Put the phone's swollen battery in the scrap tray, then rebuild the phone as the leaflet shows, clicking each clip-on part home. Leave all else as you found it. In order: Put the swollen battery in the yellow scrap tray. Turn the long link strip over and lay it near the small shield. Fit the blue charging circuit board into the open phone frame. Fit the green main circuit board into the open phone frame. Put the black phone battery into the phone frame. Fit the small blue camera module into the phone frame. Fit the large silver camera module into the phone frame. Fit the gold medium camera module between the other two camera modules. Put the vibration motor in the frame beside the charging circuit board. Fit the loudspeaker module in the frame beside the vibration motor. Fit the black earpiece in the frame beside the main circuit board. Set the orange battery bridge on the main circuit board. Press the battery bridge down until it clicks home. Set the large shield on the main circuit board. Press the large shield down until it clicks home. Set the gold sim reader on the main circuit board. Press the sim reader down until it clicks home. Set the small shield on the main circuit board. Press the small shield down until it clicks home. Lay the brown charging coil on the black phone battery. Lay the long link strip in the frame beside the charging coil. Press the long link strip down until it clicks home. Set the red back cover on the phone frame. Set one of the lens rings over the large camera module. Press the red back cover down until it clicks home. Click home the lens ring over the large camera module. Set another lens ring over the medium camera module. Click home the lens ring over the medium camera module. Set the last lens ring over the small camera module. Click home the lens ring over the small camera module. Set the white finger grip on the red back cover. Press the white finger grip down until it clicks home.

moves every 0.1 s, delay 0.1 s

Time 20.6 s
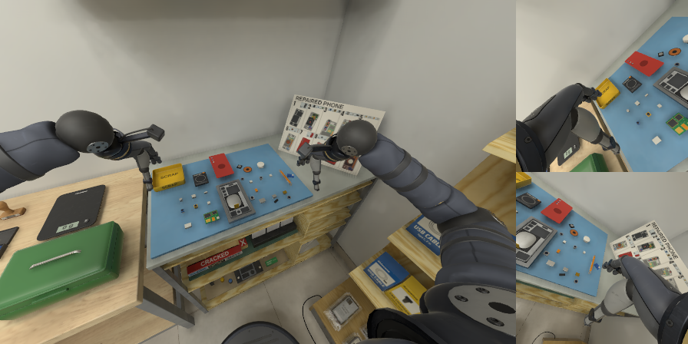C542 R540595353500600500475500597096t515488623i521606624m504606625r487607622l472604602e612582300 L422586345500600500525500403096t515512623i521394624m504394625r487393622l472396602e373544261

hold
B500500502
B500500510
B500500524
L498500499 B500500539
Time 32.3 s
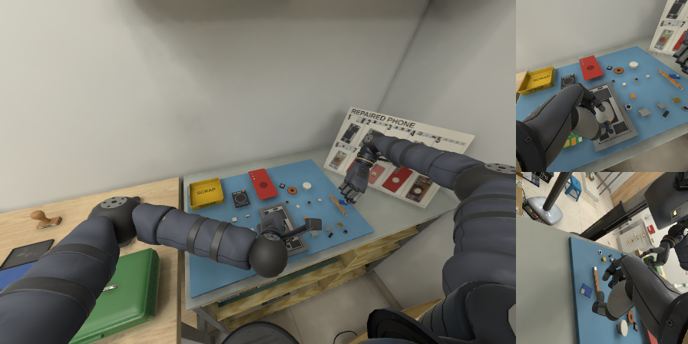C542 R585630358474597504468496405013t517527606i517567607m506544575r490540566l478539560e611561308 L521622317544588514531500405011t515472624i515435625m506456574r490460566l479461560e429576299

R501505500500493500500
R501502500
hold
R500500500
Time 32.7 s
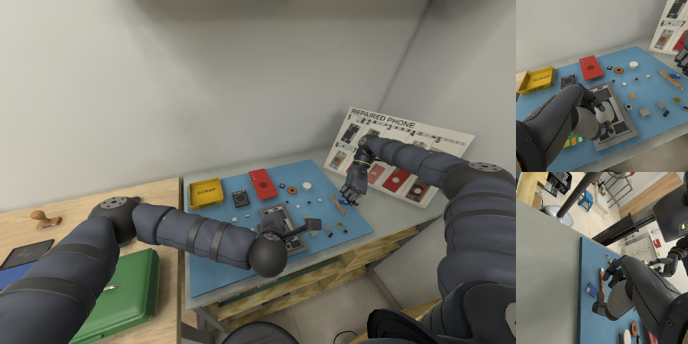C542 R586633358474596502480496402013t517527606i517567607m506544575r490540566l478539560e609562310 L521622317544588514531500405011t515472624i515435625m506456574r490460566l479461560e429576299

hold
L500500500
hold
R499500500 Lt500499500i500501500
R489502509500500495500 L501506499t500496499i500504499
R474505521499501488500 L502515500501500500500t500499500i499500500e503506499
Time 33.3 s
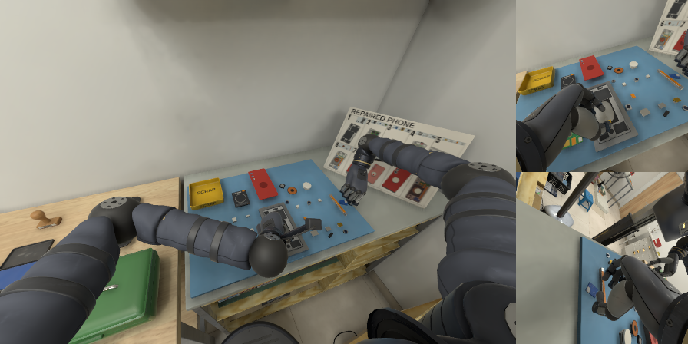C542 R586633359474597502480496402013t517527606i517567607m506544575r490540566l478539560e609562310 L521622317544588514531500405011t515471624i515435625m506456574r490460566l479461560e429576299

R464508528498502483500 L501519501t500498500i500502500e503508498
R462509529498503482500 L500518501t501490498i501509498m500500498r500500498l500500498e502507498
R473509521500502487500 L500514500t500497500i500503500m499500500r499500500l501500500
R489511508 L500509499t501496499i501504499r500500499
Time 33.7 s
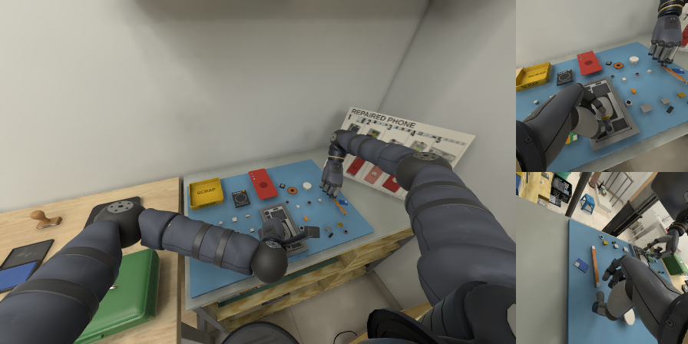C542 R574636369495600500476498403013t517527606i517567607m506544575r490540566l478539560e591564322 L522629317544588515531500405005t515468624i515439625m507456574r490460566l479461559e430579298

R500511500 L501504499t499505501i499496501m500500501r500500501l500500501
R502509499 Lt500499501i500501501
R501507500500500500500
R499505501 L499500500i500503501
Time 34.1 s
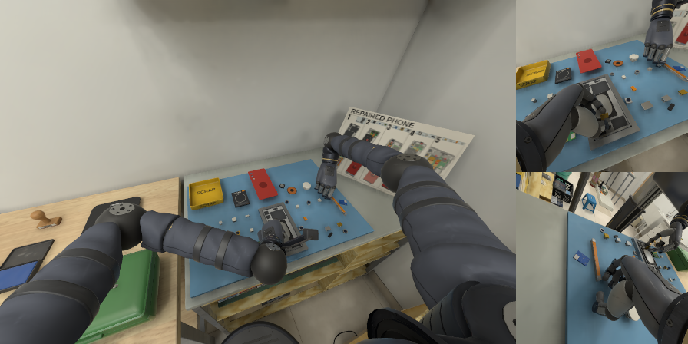C542 R571641371500600500476500403013t517527606i517567607m506544575r490540566l478539560e585567325 L522631317544588515531501405003t515466624i516440625m506456574r490460566l478461560e429581298

R499503500 Lt500496500i501505500
Lt500496500i501505500
Ri500500501 L501498500t500496500i501506500
L500495500t499496500i500505500
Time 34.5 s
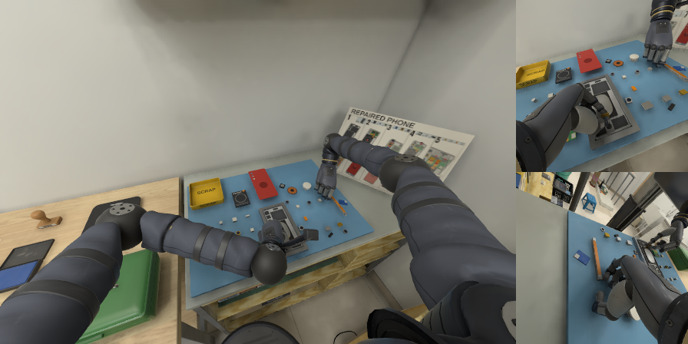C542 R572641371500600500476500403012t518527606i518566607m506543575r490540566l478539560e585568325 L522631317544588515531501405000t515461624i517445626m506456574r490460566l478461560e430581298

L500491501t500496500i500503499
Ri499500502 L500486501t501489496i502513495m500500499r500500499l501500499
L500485500t503478490i504521490m500500497r500500497l501500497
L500487500t504471485i505525486
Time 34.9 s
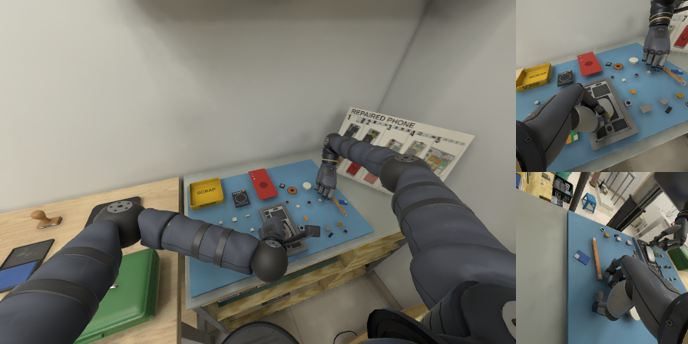C542 R572641371500600500476500403012t517528606i518566607m506543575r490540566l478539560e585568325 L522627317544588515531501405000t515461625i517449625m506456573r490460566l479461559e430579299

L500492501m500500497r500500497
Li506528486m500500497r500500497l501500498
Rt500500501i499501502 Lt504475488i506529485m500500497l501500498
Li506530485m500500497r500500497l500500498
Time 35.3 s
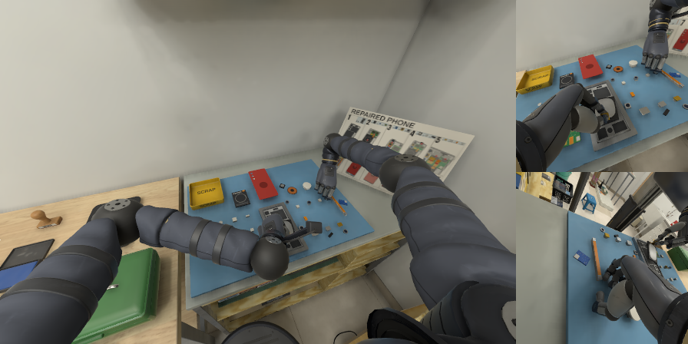C542 R572641371500600500476500403012t517528606i517566607m506543575r490540566l478539560e585568325 L522624317544588515531500405000t515457623i516447626m506456569r490460562l479461556e430578299

Lm500500497r500500497l500500498
hold
Lt505474488m500500497r500499497l500499498
Ri499502502 L500500501
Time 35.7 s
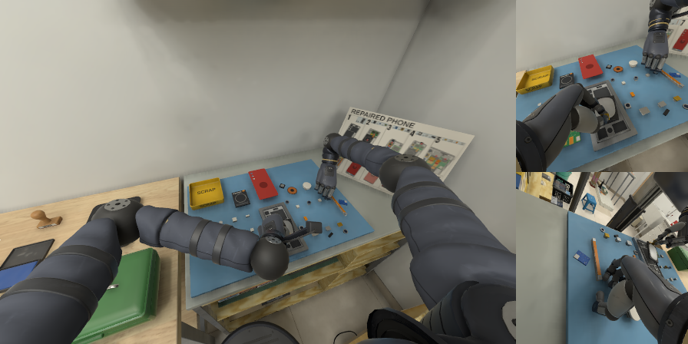C542 R572641371500600500476500403012t517528607i517566608m506543575r490540566l478539560e585568325 L522624317544588515531501405000t514458624i517448626m506456566r490460559l479461554e430578299

hold
Lt505473487m500499498r499499499l500499499
L500500501
Rt500499500
L500498501r500498499l500499499
L500491501e500493502
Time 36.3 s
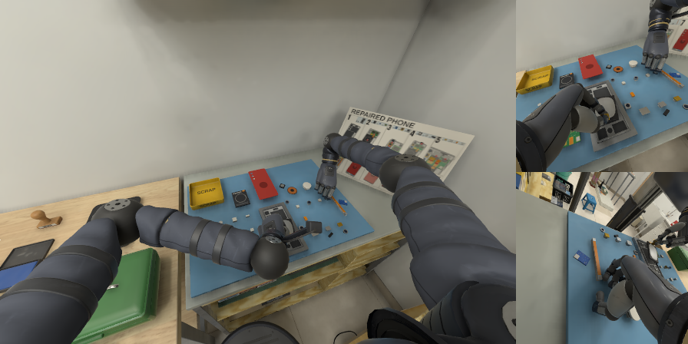C542 R572641371500600500476500403012t517528607i517566608m506543575r490540566l478539560e585568325 L522624317544588515531500405000t514458624i517448626m506455563r490458557l478459552e430578299

L495486504e494487503
Ri499503502 L478485514
L460487524
L448490531e445484485
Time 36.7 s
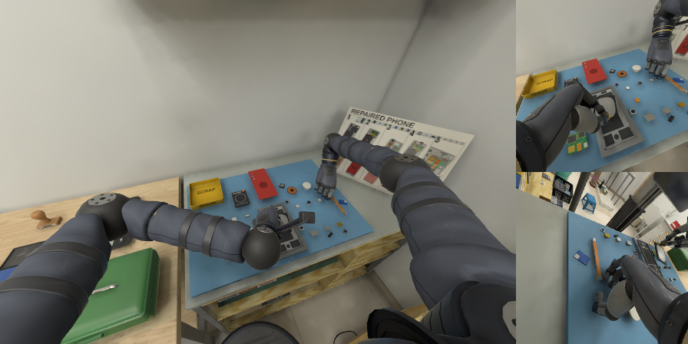C542 R571641371500600500476500403012t517527607i517566608m506543575r490540566l478539560e584568325 L516618321544588515531501405000t514458624i517448626m506455563r490457556l478458551e425573300

L444495534e442485479
L443497535e446486475
L442498535e451488472
L442501534e458487472
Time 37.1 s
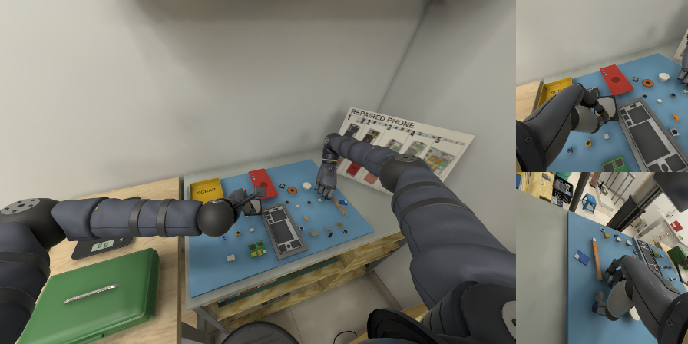C542 R572641371500600500476500403012t517527607i517566607m506543575r490540566l478539560e585568325 L495616333544588515531500405000t514458624i517448626m506455563r490457556l478458551e402567291

Rt500500499 L442503535
L442504535
Ri499503503 L444505534
Rt500500501 L449508531500499500500t507473487i506528485e483492483
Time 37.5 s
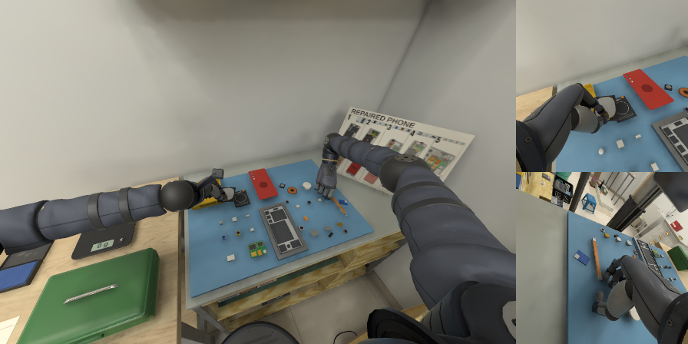C542 R572641371500600500476500403012t517527606i517566607m506543575r490540566l478539560e585568325 L467617350544588515531500405000t514458624i517448626m506455563r490457556l478458551e386563279

Rt500500501 L456511527
L465513521
L475516515
L488519507500500500500
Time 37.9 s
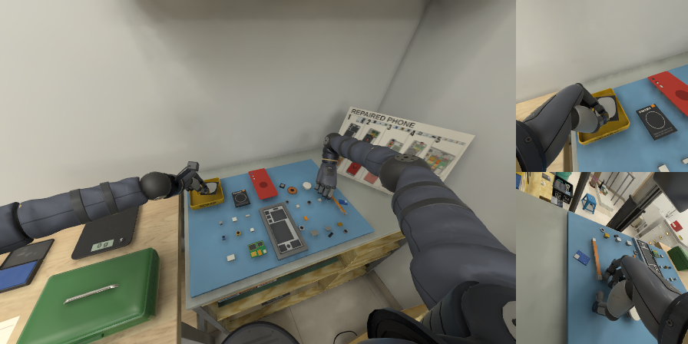C542 R572641371500600500476500403012t517527607i517566608m506543575r490540566l478539560e585568325 L449622360545588515532500405000t514458624i517448626m506455563r490457556l478458551e381561273

L497521502
Ri499504503 L500519501
L501515501
L501510500
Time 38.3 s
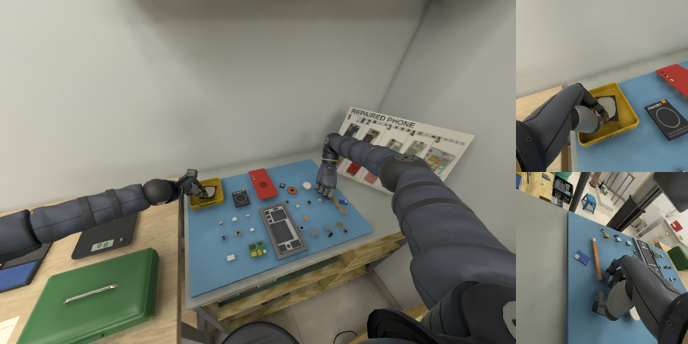C542 R572641371500600500476500403012t517527607i517566608m506543575r490540566l478539560e585568325 L447630361545588515532500405000t514458624i517448626m506455563r490457556l478458551e381565273

R499504500 L500507500t505482493i503519492
Lt502496499i501504499
Lt500501500i499499500
Lt499502500i498498500
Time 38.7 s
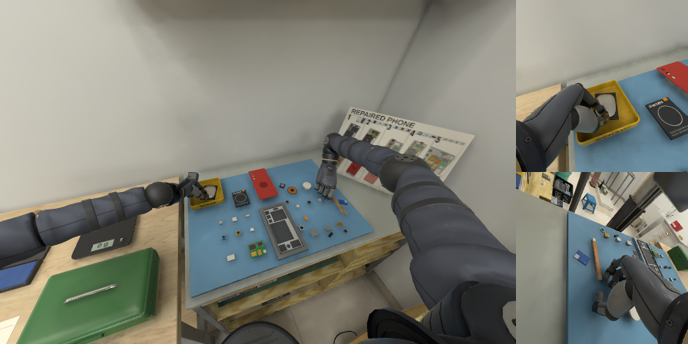C542 R572641371500600500476500403012t517527607i517566608m506543575r490540566l478539560e585568325 L447632361545588515532500405000t514459624i518447626m506455563r490457556l478458551e382567273

Lt500503500i499497500
Lt501504499i499491500m500500501r500501501l500500501
L500502500t501506500i498487500m500501505r500502504l501502503
Ri498505503 Lt501506500i499492498m500500506r500501503l501503504
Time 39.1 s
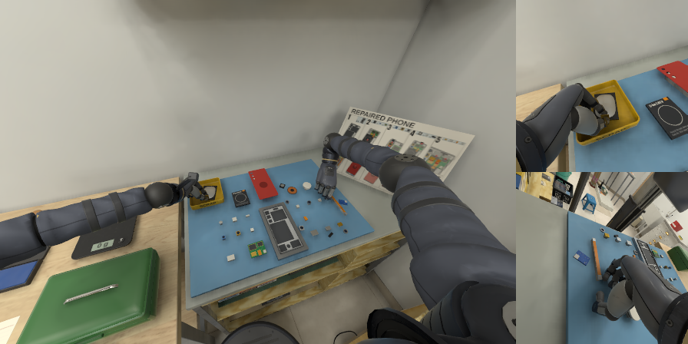C542 R572641371500600500476500403012t517527607i517566608m506543575r490540566l478539560e585568325 L447633361545588515532500405000t514463624i516444626m506455563r490457556l478458551e382567273

Ri498505502 Lt501503500i500497499m500501507r500501506l500501503
Li500501500m500501505l500501502
L500499501i500500501m500500503r500501506l501501505
L500495501m500500502r500501503
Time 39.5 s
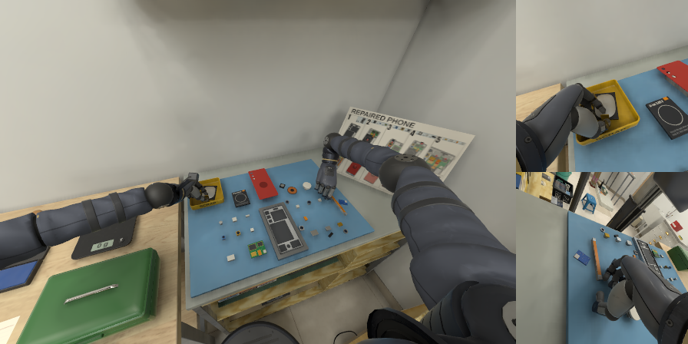C542 R572641371500600500476500403012t517528606i517566607m506543575r490540566l478539560e585568325 L447633361545588515532500405005t515467624i516439625m507457571r490459563l478460555e382568273

L500491501t500501501m500500502r500500502
L500486500r500500501e498489500
L500482500m500500502e498485501
L500482500e498488500
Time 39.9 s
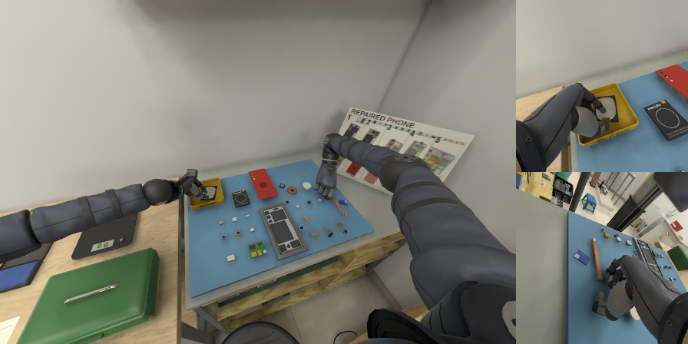C542 R572641371500600500476500403012t517528606i517567607m506543575r490540566l478539560e585568325 L447629361545588515532500405006t515468624i516438626m507457573r490460565l479461559e381565273

L501486501
Ri499504503 L500493501
hold
hold
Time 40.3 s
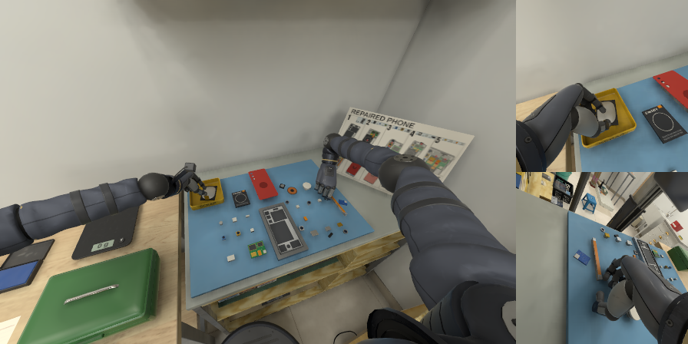C542 R572641371500600500476500403012t517528606i517566607m506543575r490540566l478539560e584568325 L447624361545588515532500405006t515468625i516438626m507456574r490460566l479461559e380562273

hold
R500495500
R503489498500500501500i498504504
R514491489501500508500i499501501
R527496478502500514500i501497498e545494478
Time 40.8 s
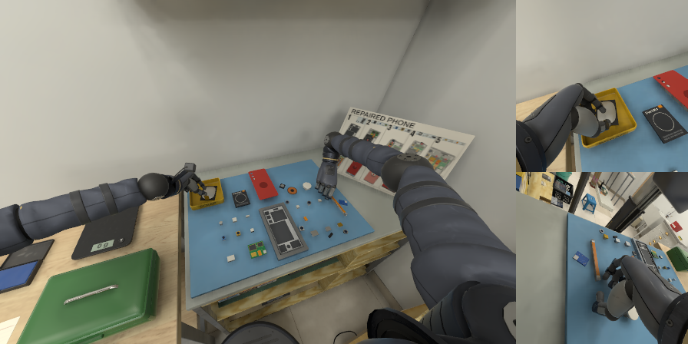C542 R572639371500600500476500403014t517527607i516570610m506543575r490540566l478539560e586567324 L447624361545588515532500405006t515468625i516438626m507456574r490460566l479461559e380562272

R534500472502501517500i501496497e548495471
R534502473502501517500e540498472
R519505483501500511500
R504508495
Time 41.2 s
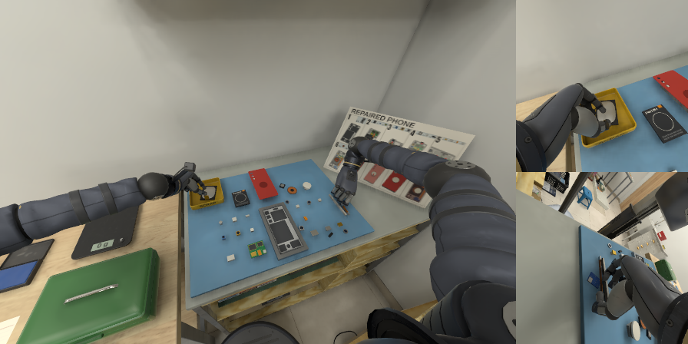C542 R582638362481598502475498403013t517527607i517567608m506543575r490540566l478539560e605564313 L447623361545588515532500405006t515468625i516438626m507456574r490460566l479461559e380562273

R496507501
R497504501
R500504500500500500500
L502499500
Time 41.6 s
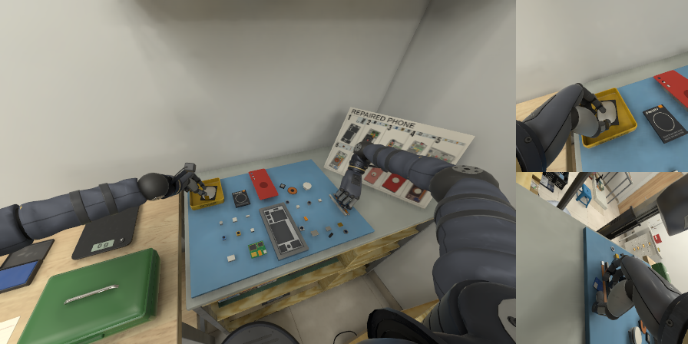C542 R585640360474597503476496403012t517527607i518566607m506543575r490540566l478539560e606566312 L447624361545588515532500405006t515468625i516438626m507456574r490460566l479461559e381562273

Rt500503500i500496501
L500500501
Rt500503500
R501504501t500498500i500496501
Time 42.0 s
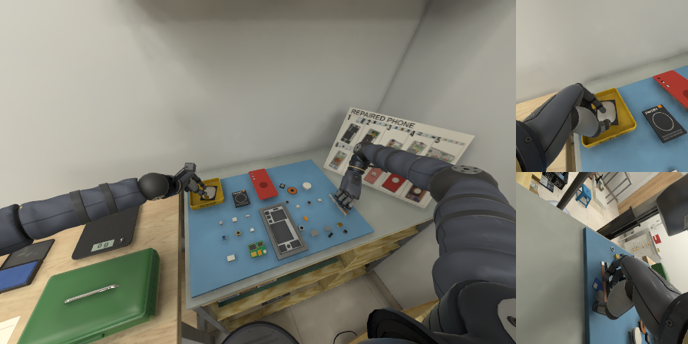C542 R584640360474596502476496403010t517529607i518564607m506543575r490540566l478539560e606566313 L447624361545588515532500405006t515468625i516438626m507456574r490460566l479461559e380562273

Ri500496501
Ri500496501
Ri500496501
Ri500496501
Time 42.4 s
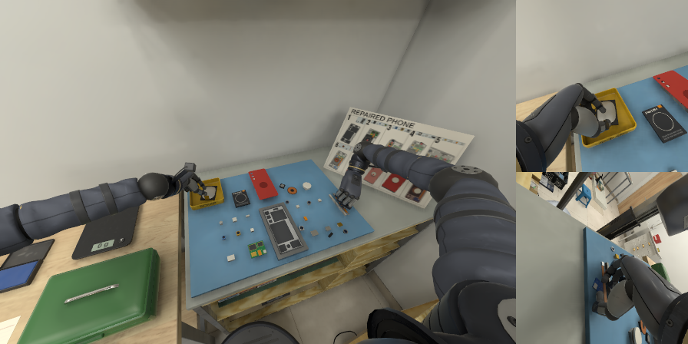C542 R584640360474596503476496403009t517527607i518560607m506543575r490540566l478539560e606566313 L447624361545588515532500405006t515468625i516438626m507456574r490460566l479461559e380562273

hold
Ri500497502
Ri500497502
Ri500497502
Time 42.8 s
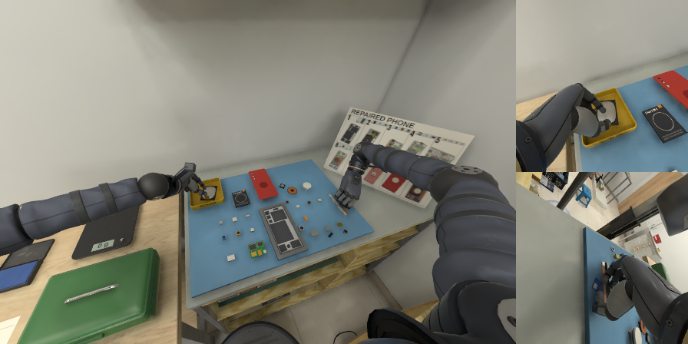C542 R584640360474596503476496403008t517527607i519557606m506543575r490540566l478539560e606566313 L447624361545588515532500405006t515468625i516438626m507456574r490460566l479461559e380562273

Ri500496501
hold
Rt500503499i500499500m500500499l501500499
Rt500505499i500499500m500500497r500500497l501500497
hold
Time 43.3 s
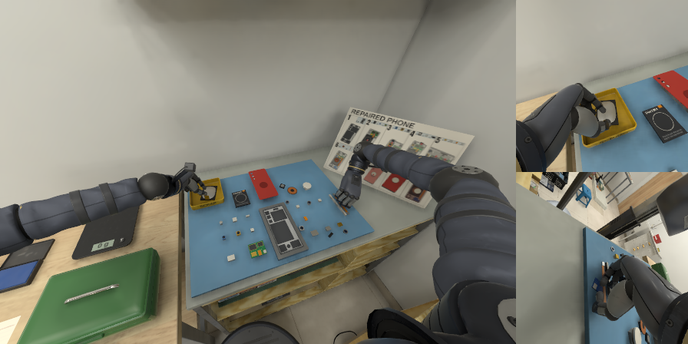C542 R584640360474596503476496403005t517528607i519552606m506543574r490540566l478539560e606566313 L447624361545588515532500405006t515468625i516438626m507456574r490460566l479461559e380562273

Rm500500497r500500497
Rm500500497r500500497l500500498
Rm500500497l500500498
R501502499t500501499m500500497r500501497l500500498
R502499499
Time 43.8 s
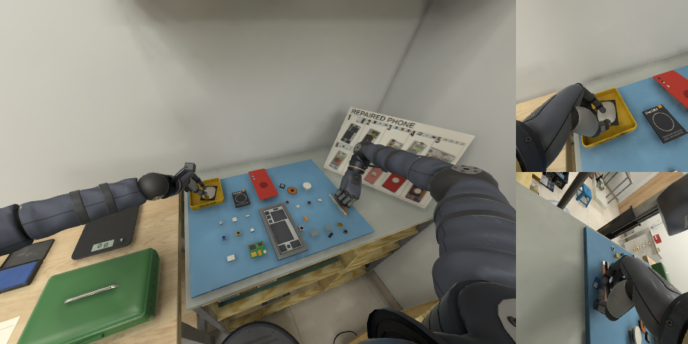C542 R584640360474596503476496403001t517531606i519552606m506544570r490540562l479540556e606566312 L447624361545588515532500405006t515468625i516438626m507456574r490460566l479461559e380562273

R503494499m500500498l500501498
R504488499t500502499i500498500
R504486499m500501498r500501499
R503487499t500502501i500500501m500500507r500499507l500499506
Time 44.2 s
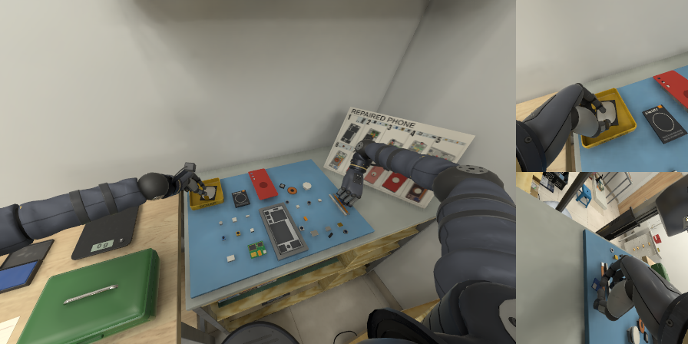C542 R585638359474597503476496403000t517532605i519551607m507544567r490541559l478540554e607564311 L447624361545588515532500405006t515468625i516438626m507456574r490460566l479461559e380562273

R502490500t500504501
R501494500t500504501
R501497500t500505500
Rt500505500
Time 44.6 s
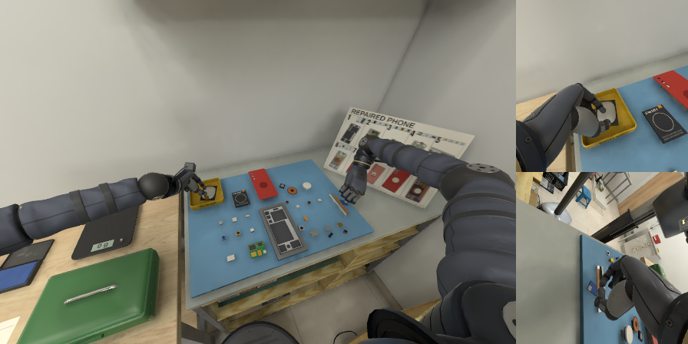C542 R586634359474597503476497403000t517536606i519551608m507543574r490540566l478539559e609563310 L447624361545588515532500405006t515468625i516438626m507456574r490460566l479461559e380562273

Rt500505500
Rt500505500
Rt500501499i500498499r500500499
Rt501501498i501496498m500500497r500500497l501500498
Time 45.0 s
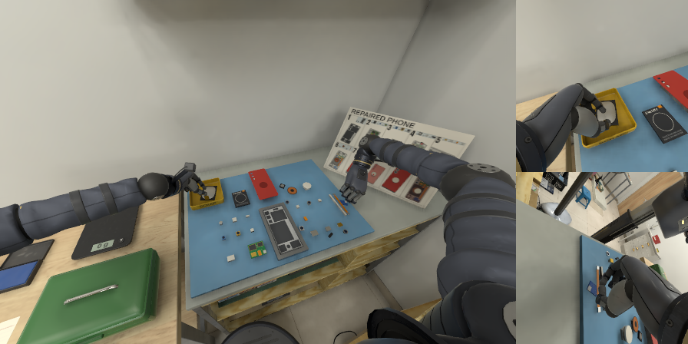C542 R587633359474597503476496403000t517540607i519552608m507544574r490540566l478539559e609563310 L447624361545588515532500405006t515468625i516438626m507456574r490460566l479461559e380562273

Rt501501498
Rm500500497r500500497l501500497
Ri500498499m500500497r500501498
Rr500501498l500500498
Rm500500498l500501498
Rt500502499i500499499l500501499
Rt500497500i499504500m500500501r499500501l500500501
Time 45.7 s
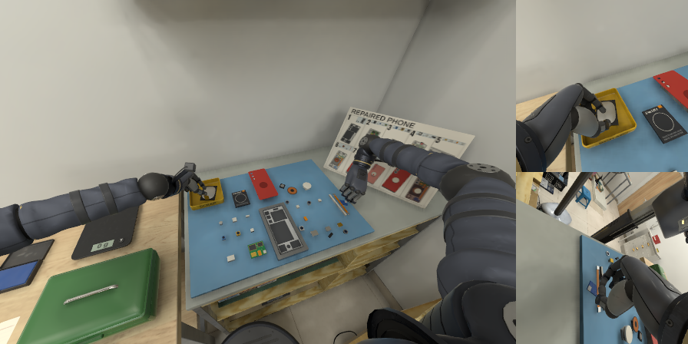C542 R587633359474597503476496403000t518539606i519551608m507544569r491541561l479540555e609563310 L447624361545588515532500405006t515468625i516438626m507456574r490460566l479461559e380562273

Rt500491500i499512500m500499503r500499503
Rt500489500i498514500m499500505r500499505
Rm500499503r500499503l500500502
Rt500495500m500500502r500500502
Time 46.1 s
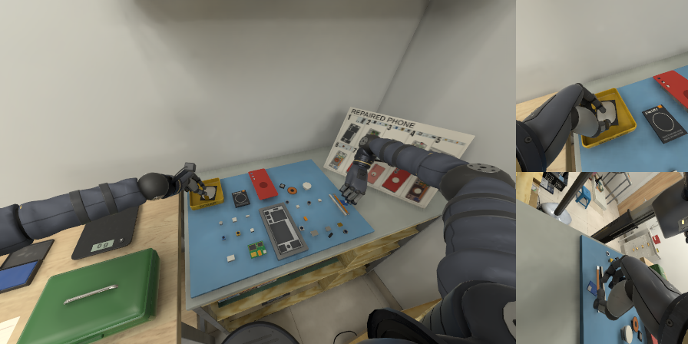C542 R587633359474597503476496403007t517531606i518563607m506543572r490540565l479540557e609563310 L447624361545588515532500405006t515468625i516438626m507456574r490460566l479461559e380562273

Ri500502500m500500501l500500502
hold
hold
Rl500499501
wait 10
R500499498500507499500t500505500i500495500
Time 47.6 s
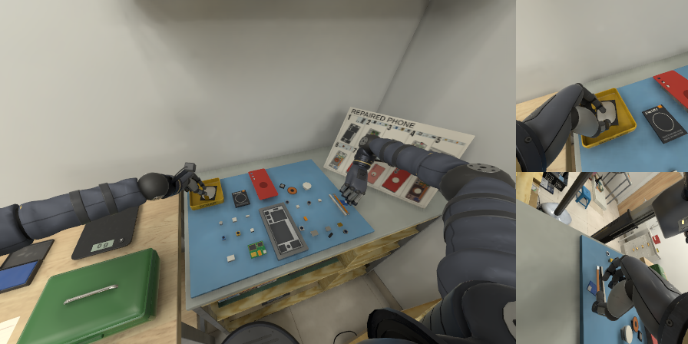C542 R587633359474597503476496403012t518528606i518566608m506543574r490540566l478539560e609563310 L447624361545588515532500405006t515468625i516438626m507456574r490460566l479461559e380562273

R500497497501515498500
R500496496501523498500
R499496495501528497500i500498500
R499496494500530497500t500501500
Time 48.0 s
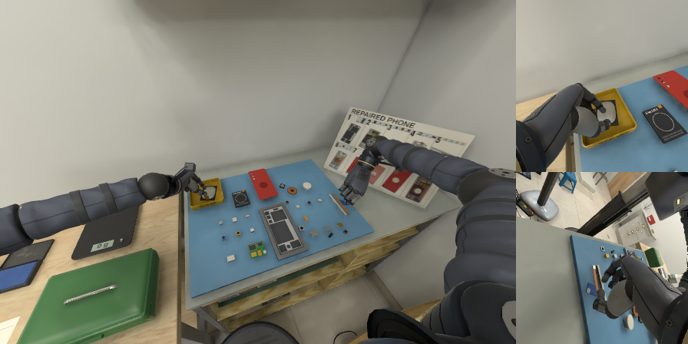C542 R587632359478597508457498410006t518532606i518562608m506543574r490540566l478539560e613562306 L447624361545588515532500405006t515468625i516438626m507456574r490460566l479461559e380562273

R499496494500530497500t500498499i500498499r500500499
R499497494500530497500t500500499i501496499m500500498r500500497l501501498
R498497493499531497500t500499500i500499500m500501500r499500500l501500500
R498498493499531497500t500503500i500498499m500501499r500500499l501500499
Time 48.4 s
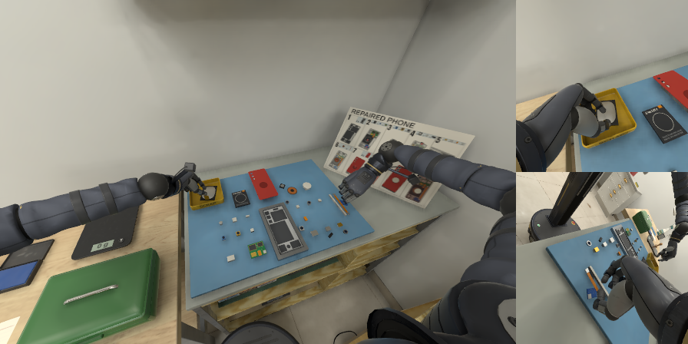C542 R586631356490598517418502442004t518532605i518559607m506543573r490540564l479539559e623560295 L447624361545588515532500405006t515468625i516438626m507456574r490460566l479461559e380562273

R499498494499530497500t500501501i500501501m500500502r500500502l500500501
R499499494498530497500
R499499494498530497500i500501501
R499500494497530498500
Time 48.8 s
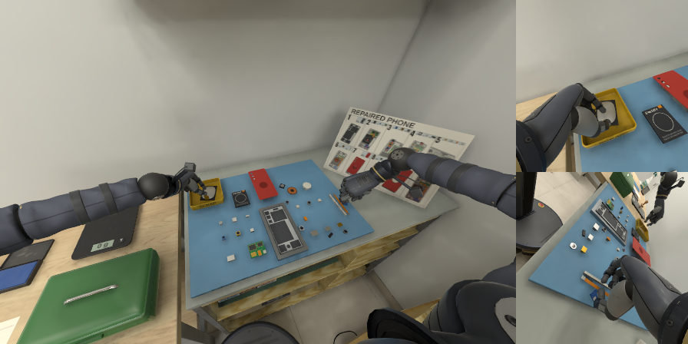C542 R586631354503599515401506484003t518533606i518560608m506543574r490540566l479539559e629557284 L447624361545588515532500405006t515468625i516438626m507456574r490460566l479461559e380562273

R499500495497531498500
R499500495497531498500
R499500495497530499500
R499501495497530499500
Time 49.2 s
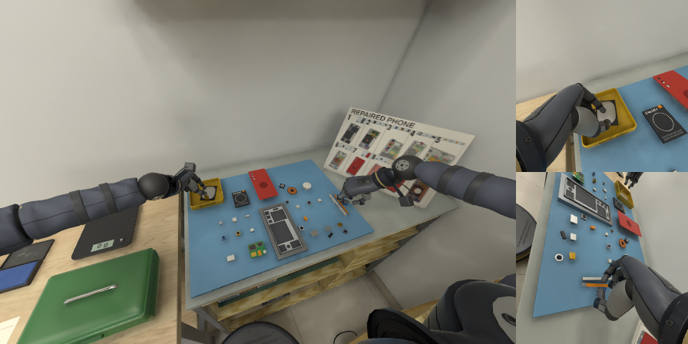C542 R586631351511599509403509524003t518533606i518560608m506543574r490540566l479539559e632555276 L447624361545588515532500405006t515468625i516438626m507456574r490460566l479461559e380562273

R499501495496531499500
R499501495496531500500
R500501496497530501500
R500502496497531501500
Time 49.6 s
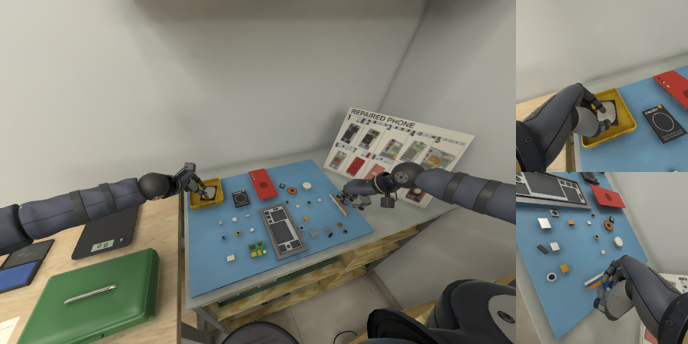C542 R586631349513599496427513567003t518533606i518560608m506543574r490540566l479539559e633553271 L447624361545588515532500405006t515468625i516438626m507456574r490460566l479461559e380562273

R500503496496531501500
R500503496497528501500
R501504497497525501500
R501503498498520502500
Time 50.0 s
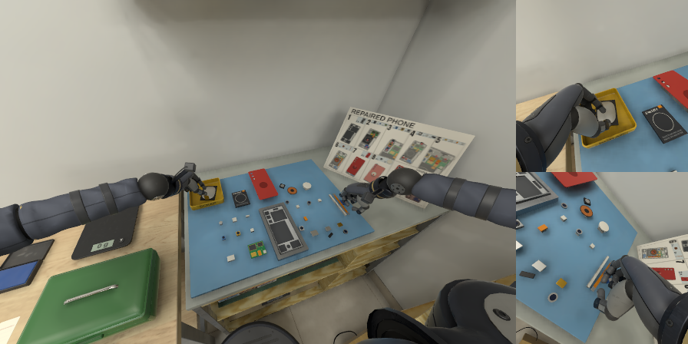C542 R586632347508599487461515591003t518533606i518560608m506543574r490540566l479539559e634552269 L447624361545588515532500405006t515468625i516438626m507456574r490460566l479461559e380562273

R500502499498515501500
R500502499499509500500
R500501500499505500500
hold
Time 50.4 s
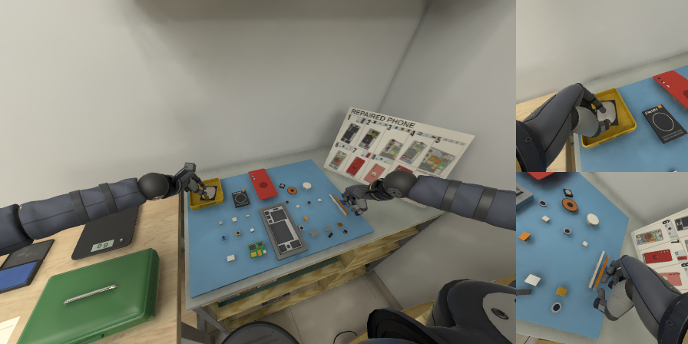C542 R586634346504599483479517596003t518533606i518560608m506543574r490540566l479539559e634552270 L447624361545588515532500405006t515468625i516438626m507456574r490460566l479461559e380562273

hold
hold
R499507499501500501500
R499513499
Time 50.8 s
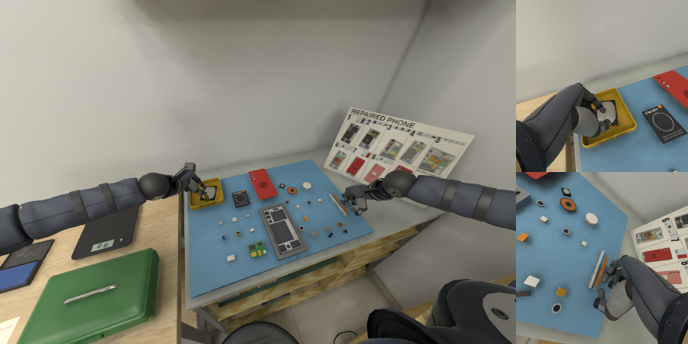C542 R586634346504598483480517597003t518533606i518560608m506543574r490540566l479539559e634553270 L447624361545588515532500405006t515468625i516438626m507456574r490460566l479461559e380562273

R500513500
R500510500
R500507500
R500505499
